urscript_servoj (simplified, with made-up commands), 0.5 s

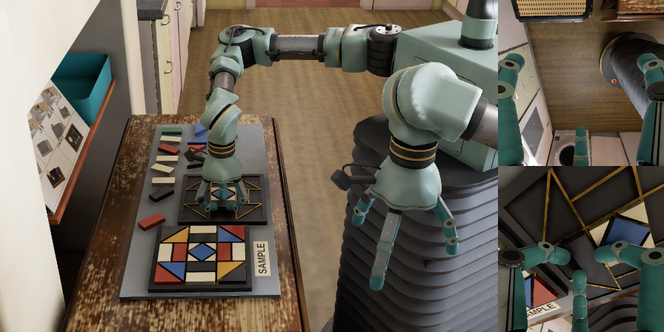R joints 82 54 -98 110 -127 94 30, 450 -277 779, 0 0 -100, -100 -1 0, 30, tips 0 -23 132, 23 13 133, -17 8 131. L joints 113 49 -90 101 -120 131 -84, 466 275 1052, 0 0 -100, 0 -100 0, 142, tips 0 82 147, 71 -41 147, -71 -41 147. Torso joints 288. Base. Camera 1002 745 1600, -44 -73 -52, -86 51 1
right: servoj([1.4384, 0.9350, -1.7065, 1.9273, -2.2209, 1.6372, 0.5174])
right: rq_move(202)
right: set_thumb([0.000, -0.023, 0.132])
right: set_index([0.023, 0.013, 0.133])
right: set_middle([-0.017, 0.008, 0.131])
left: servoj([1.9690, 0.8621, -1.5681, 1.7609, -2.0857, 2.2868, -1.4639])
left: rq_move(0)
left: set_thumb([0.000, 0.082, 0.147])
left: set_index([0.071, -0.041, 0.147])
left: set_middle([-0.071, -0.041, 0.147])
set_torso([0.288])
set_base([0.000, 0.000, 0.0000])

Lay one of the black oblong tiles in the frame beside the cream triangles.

right: servoj([1.4377, 0.9360, -1.7066, 1.9266, -2.2211, 1.6361, 0.5165])
right: rq_move(181)
right: set_thumb([0.000, -0.029, 0.133])
right: set_index([0.025, 0.014, 0.133])
right: set_middle([-0.025, 0.015, 0.133])
set_base([0.000, 0.000, -0.0001])
